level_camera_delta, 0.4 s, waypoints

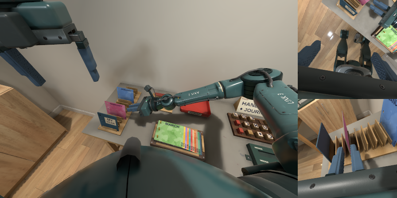R -99 420 331, -90 41 16, 27 21 94, 15. L -184 128 189, 0 100 0, 99 0 14, 110. Base. Head -8 47. Camera 528, 0 73 69, 100 0 0

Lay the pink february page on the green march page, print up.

R464514506500500500500 B500500500
